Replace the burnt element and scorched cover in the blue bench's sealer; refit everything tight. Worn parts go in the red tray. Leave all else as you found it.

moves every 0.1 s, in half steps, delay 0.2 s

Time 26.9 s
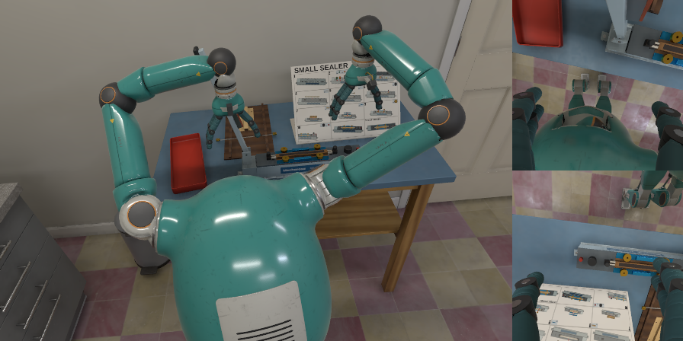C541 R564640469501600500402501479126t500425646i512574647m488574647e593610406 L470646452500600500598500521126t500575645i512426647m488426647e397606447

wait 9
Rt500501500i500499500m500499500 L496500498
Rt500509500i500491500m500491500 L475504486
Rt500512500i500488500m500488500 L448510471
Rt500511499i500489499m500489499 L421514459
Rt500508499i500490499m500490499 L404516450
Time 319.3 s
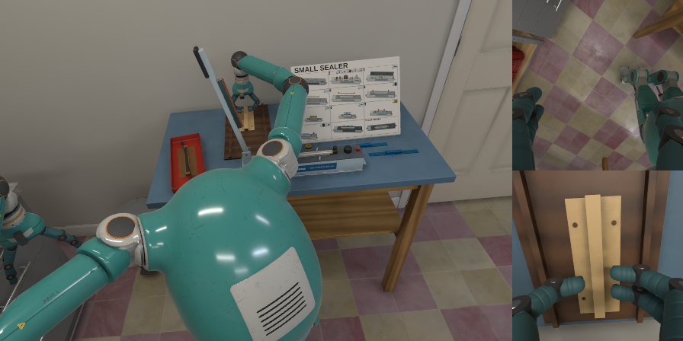C541 R471696569500600500400500496026t500478630i512521630m488521630e522644514 L357664365500600500582500557126t500575645i512426647m488426647e368642300

R500526500500498502500
R500518500
R500514500500500500500
R500514500
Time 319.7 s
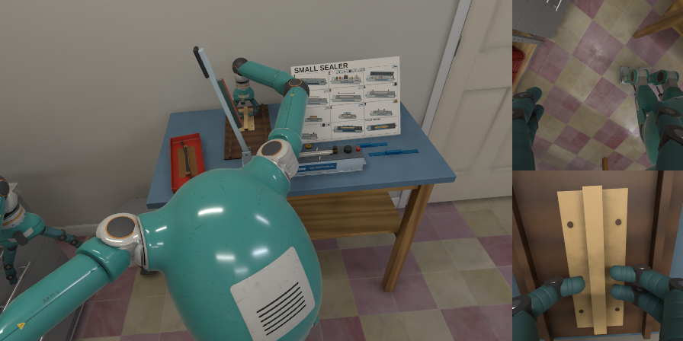C541 R471703569500600500400500496026t500478630i512521630m488521630e523646514 L357664365500600500582500557126t500575645i512426647m488426647e368642300

R500514500
R500508500
hold
Rt500504500i500496500m500496500
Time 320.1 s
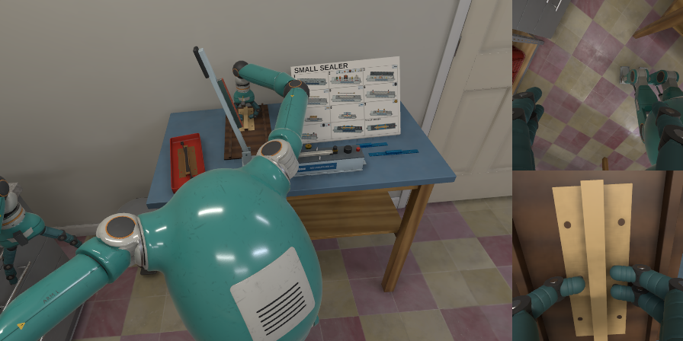C541 R472706569500600500400500496026t500478630i512521630m488521630e523647514 L357664365500600500582500557126t500575645i512426647m488426647e368642300

Rt500508500i500493500m500492500
Rt500502499i500498500m500499500
Rt500503498i500497499m500498499
Rt500502498m500498499
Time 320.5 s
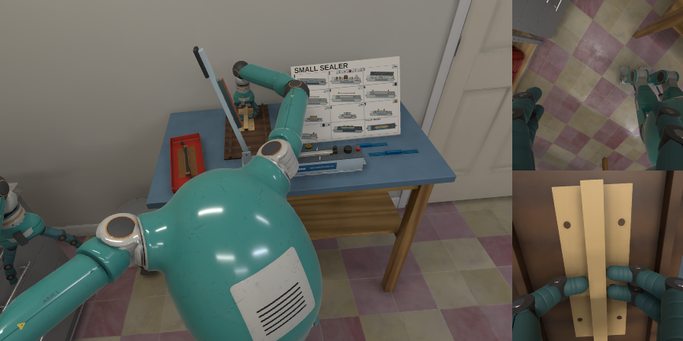C541 R471706569500600500400500496019t500482630i512518631m488518630e523647514 L357664365500600500582500557126t500575645i512426647m488426647e368642300

Ri500497499
Rt500502499
Rt500502499i500497499
Rt500503499m500498499
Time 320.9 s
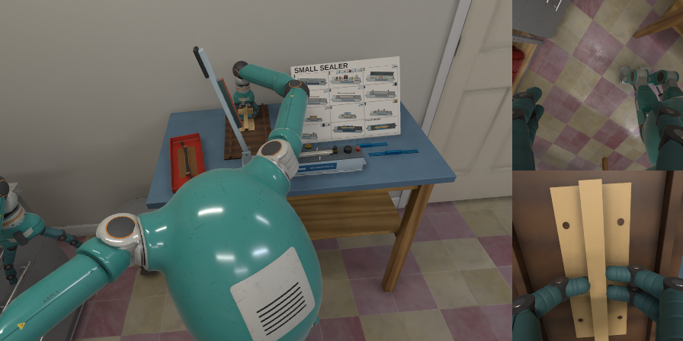C541 R471706569500600500400500496015t500484628i512516630m488516630e523647514 L357664365500600500582500557126t500575645i512426647m488426647e368642300

hold
hold
R500490500m500497499
R500478498500498500500
R495466488500492500500
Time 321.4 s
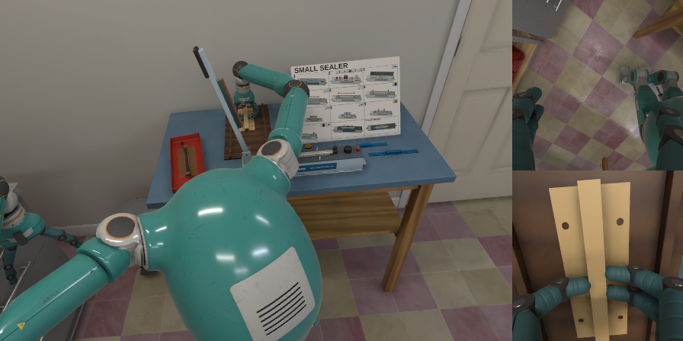C541 R471706569500600500400500496014t500484628i512515630m488516630e523647514 L357664365500600500582500557126t500575645i512426647m488426647e368642300

R488458473500480500500
R474456444500460500500e515474491
R462458416500440498500
R457464399500428498500
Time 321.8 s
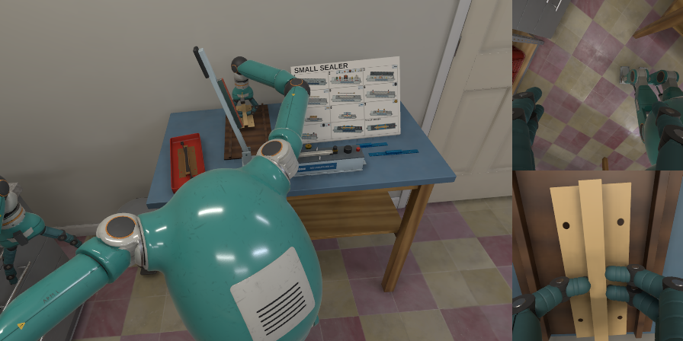C541 R471701567500600500400500491014t500484628i512515630m488515630e524645513 L357664365500600500582500557126t500575645i512426647m488426647e368642300

R455468395500424498500
R455470395498424500500
R455470395498424500500
R453470395498424498500e482482501
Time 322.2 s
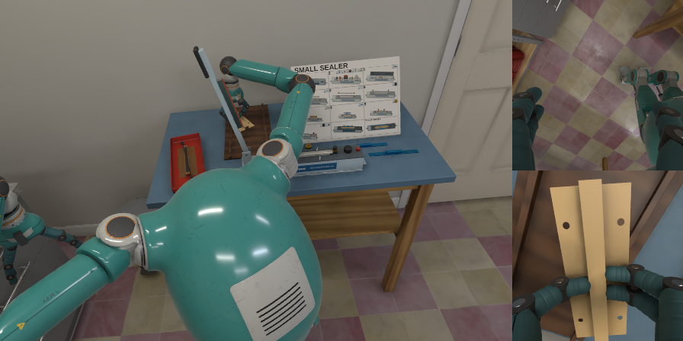C541 R461691546501600501419501442014t500484628i512515630m488515630e527641511 L357664365500600500582500557126t500575645i512426647m488426647e368642300

R453470395498424498500
R455470395498424498500
R457470401498428500500
R465476420498442500500
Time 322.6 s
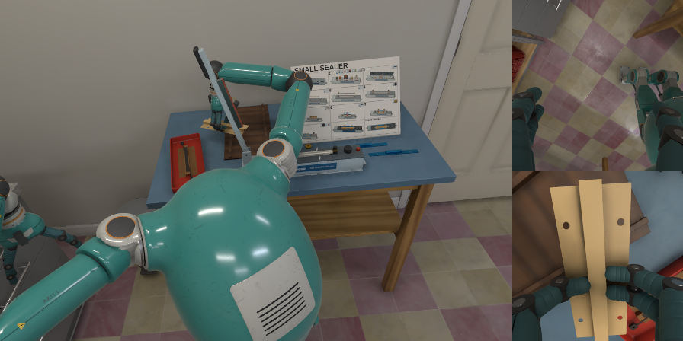C541 R451685524502600501463502407014t500484628i512515630m488515630e524638512 L357664365500600500582500557126t500575645i512426647m488426647e367642300

R474484444498458498500
R488492471498478500500
R495496490
hold
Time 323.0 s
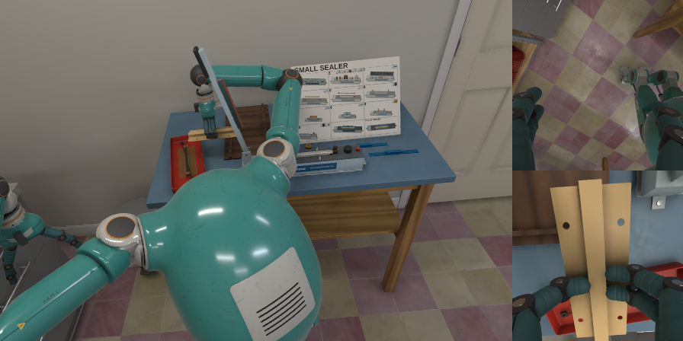C541 R444680507502600501504501400014t500484628i512515630m488515630e516636513 L357664365500600500582500557126t500575645i512426647m488426647e367642300

hold
B500500499
B499497494
B498492483
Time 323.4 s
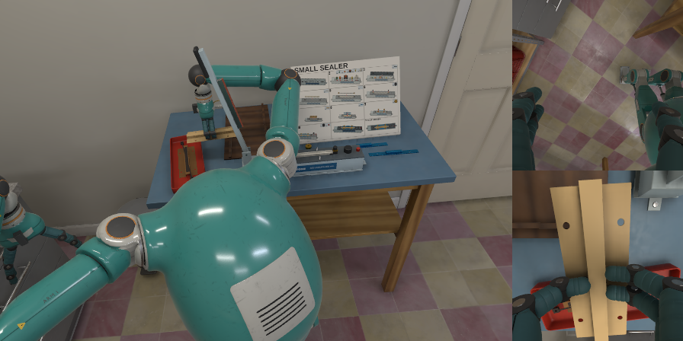C541 R443679505502600500510500400014t500484628i512515630m488515630e515636513 L357664365500600500583500556126t500575645i512426647m488426647e367642300

B496486471
B494481459
B492476448
R502500500 B491472440
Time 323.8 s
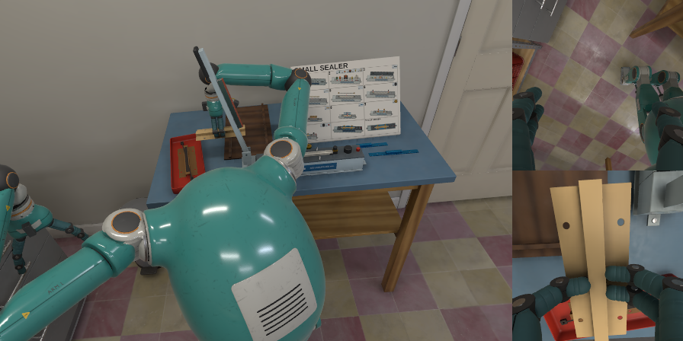C541 R454679507502600500503500400014t500484628i512515630m488515630e524636512 L360664373500600500586500551126t500575645i512426647m488426647e367642306

B490469433
B489467427
B488466424
B488465423
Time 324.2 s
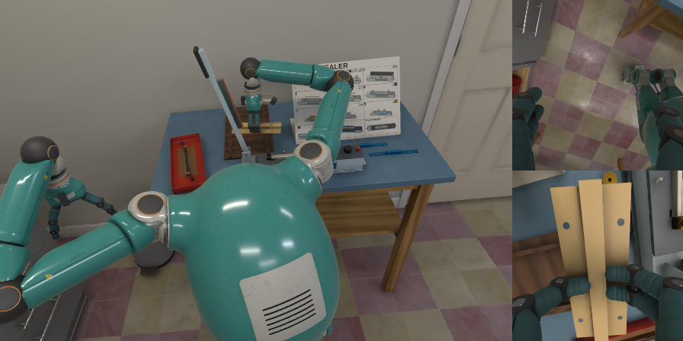C541 R491679511502600500484500401014t500484628i512515630m488515630e558636503 L373664397500600500594500534126t500575645i512426647m488426647e366642328

B488465424
B489466426
B490468431
R498500498500500498500 B490471437
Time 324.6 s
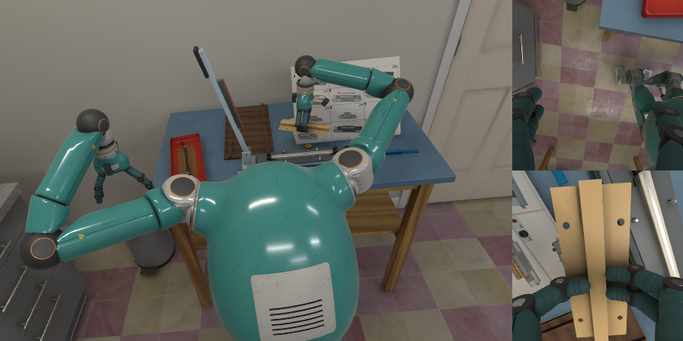C541 R535679505502600500462500408014t500484628i512515630m488515630e598636482 L394664422500600500599500512126t500575645i512426647m488426647e372642356

B491475445
B493480455
B496485466
R498500502 B498490478
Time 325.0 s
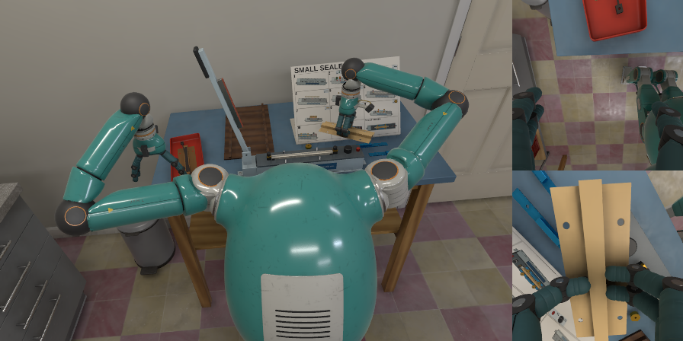C541 R568679494502600499446500416014t500484628i512515630m488515630e628636458 L414664437500600500600500493126t500575645i512426647m488426647e381642378

B499495490
hold
hold
hold
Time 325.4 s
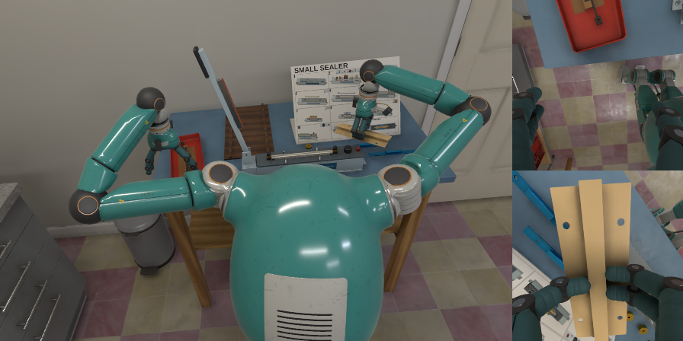C541 R578679489502600499441500419014t500484628i512515630m488515630e638636448 L421664441500600500599500488126t500575645i512426647m488426647e386642386

hold
hold
hold
hold
